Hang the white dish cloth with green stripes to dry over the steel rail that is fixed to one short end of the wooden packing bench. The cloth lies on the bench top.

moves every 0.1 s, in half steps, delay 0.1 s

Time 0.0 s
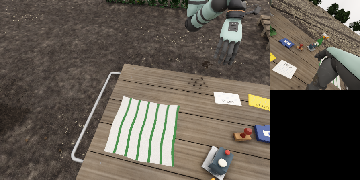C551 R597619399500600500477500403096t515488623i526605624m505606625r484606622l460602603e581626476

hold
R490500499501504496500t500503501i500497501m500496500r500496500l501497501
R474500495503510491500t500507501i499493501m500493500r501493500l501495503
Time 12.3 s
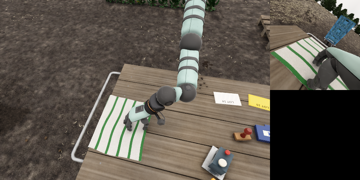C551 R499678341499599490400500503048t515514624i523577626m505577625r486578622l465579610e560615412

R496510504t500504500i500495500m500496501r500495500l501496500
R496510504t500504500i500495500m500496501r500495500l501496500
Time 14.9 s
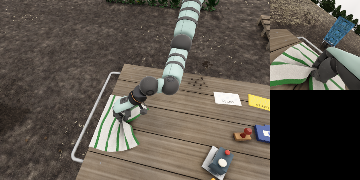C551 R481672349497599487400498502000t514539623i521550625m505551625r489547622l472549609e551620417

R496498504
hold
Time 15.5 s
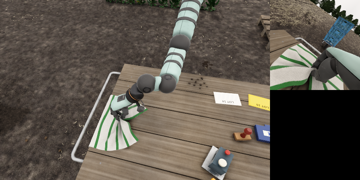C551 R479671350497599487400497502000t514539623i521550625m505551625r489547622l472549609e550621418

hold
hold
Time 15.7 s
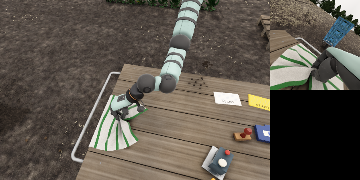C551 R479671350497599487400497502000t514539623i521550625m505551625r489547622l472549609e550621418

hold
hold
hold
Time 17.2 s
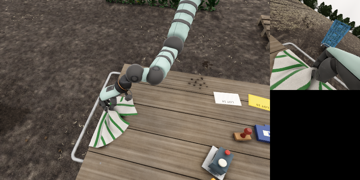C551 R463666360490598481401490502000t514539623i521550625m505551625r489547622l472549609e544628427

R423488535490498510500
R420494532489498512500
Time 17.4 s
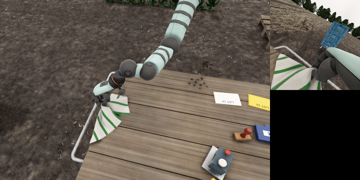C551 R455665365486596478401486502000t514539623i521550625m505551625r489547622l472549609e540631431

R420502532489498512500
R423510527489498509500
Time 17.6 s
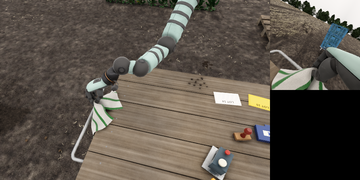C551 R446664368483595474402482502000t514539623i521550625m505551625r489547622l472549609e537633435

R424516522489498509500
R429524521490498510500
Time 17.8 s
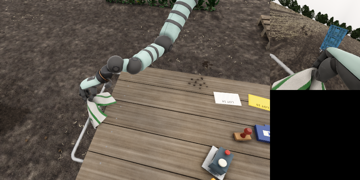C551 R437664371480593470402479502000t514539623i521550625m505551625r489547622l472549609e533635439

R434532518492498509500
R442540515492498509500
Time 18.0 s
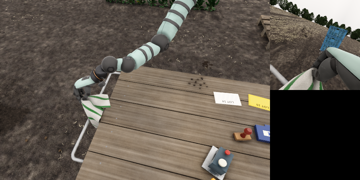C551 R429667373477591467403476502000t514539623i521550625m505551625r489547622l472549609e529635443

R454548511493498507500
R466554510495498506500
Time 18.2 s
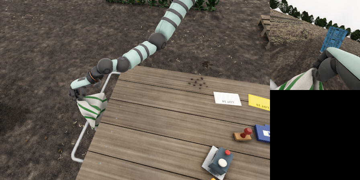C551 R422671375474590464404473502000t514539623i521550625m505551625r489547622l472549609e526634445

R473554505495500506500
R490552502
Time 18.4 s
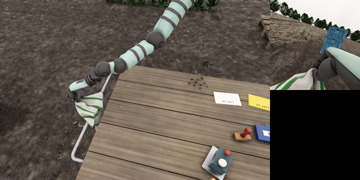C551 R418677376473589462404471502000t514539623i521550625m505551625r489547622l472549609e523632446

R507548498497500500500
R517542497
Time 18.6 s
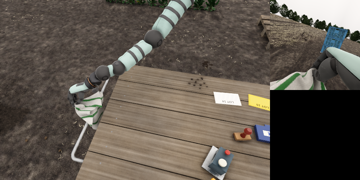C551 R416683376471588461405470502000t514539623i521550625m505551625r489547622l472549609e522631446

R517536497500500497500
R511522497
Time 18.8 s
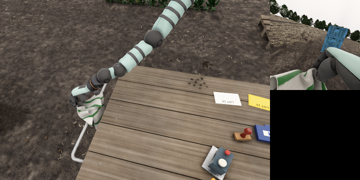C551 R418686376472587461405470502000t514539623i521550625m505551625r489547622l472549609e522631445

hold
hold
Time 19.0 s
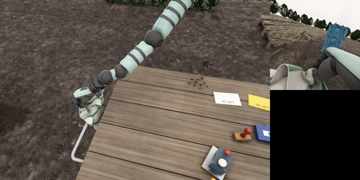C551 R419690375472588460404471503000t514539623i521550625m505551625r489547622l472549609e522630445

hold
hold
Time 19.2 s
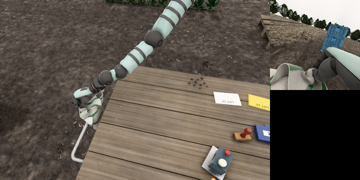C551 R420690375473588461404471502000t514539623i521550625m505551625r489547622l472549609e522631445

hold
hold
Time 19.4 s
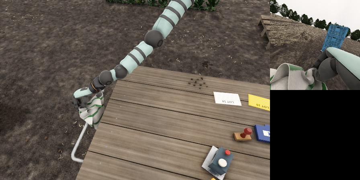C551 R420690375473588461404471502000t514539623i521550625m505551625r489547622l472549609e522631445

hold
hold
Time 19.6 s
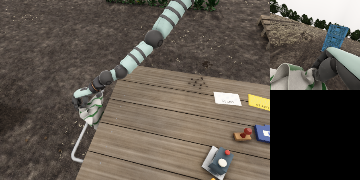C551 R420690375473588461404471502000t514539623i521550625m505551625r489547622l472549609e522631445

hold
hold
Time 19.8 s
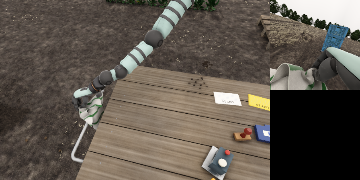C551 R420690375473588461404471502000t514539623i521550625m505551625r489547622l472549609e522631445

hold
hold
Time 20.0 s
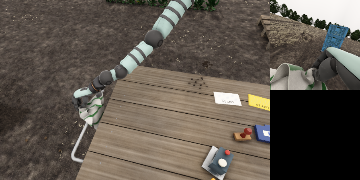C551 R420690375473588461404471502000t514539623i521550625m505551625r489547622l472549609e522631445

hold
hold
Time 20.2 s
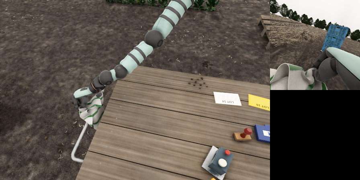C551 R420690375473588461404471502000t514539623i521550625m505551625r489547622l472549609e522631445

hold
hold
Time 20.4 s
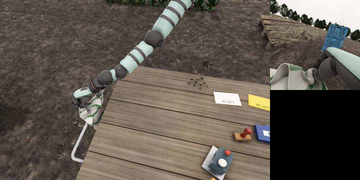C551 R420690375473588461404471502000t514539623i521550625m505551625r489547622l472549609e522631445

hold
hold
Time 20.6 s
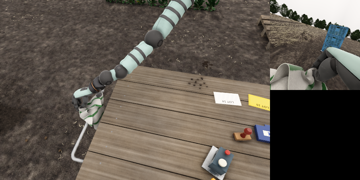C551 R420690375473588461404471502000t514539623i521550625m505551625r489547622l472549609e522631445

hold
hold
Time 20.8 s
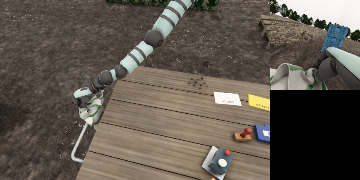C551 R420690375473588461404471502000t514539623i521550625m505551625r489547622l472549609e522631445

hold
R500502500t504525489i499487494m500496498r500505501l499505502
R499504501t502496502i501514503m500520504r498526505l496520503
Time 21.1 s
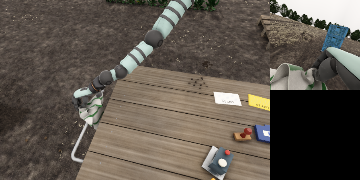C551 R420690375473588461404471502000t514539623i521550625m505551625r489547622l472549609e522631445

R497504500t501462503i504539503m500544503r496546503l491542499
R497506500t501448500i505551499m500547501r496545499l491541495
